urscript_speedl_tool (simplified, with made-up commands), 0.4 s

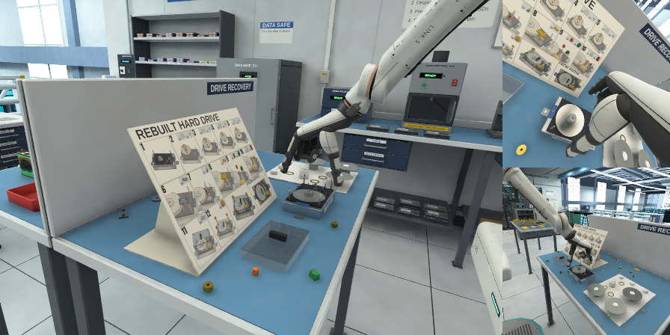R 180 276 812, 0 100 0, -84 0 55, 99, tips 21 -16 175, 22 148 176, 9 62 105, -14 57 94, -30 56 84. Base. Camera 369, 1 31 95, 100 -4 0

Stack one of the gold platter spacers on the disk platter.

speedl(in_tool([-0.064, 0.046, -0.007, 0.06, 0.00, 0.37]), a=5)
rq_move(117)
set_thumb([0.000, 0.044, 0.002])
set_index([0.000, -0.048, 0.004])
set_middle([0.000, 0.000, 0.000])
set_ring([0.000, 0.000, 0.000])
set_little([0.000, 0.000, 0.000])
set_base([0.000, 0.000, 0.000])
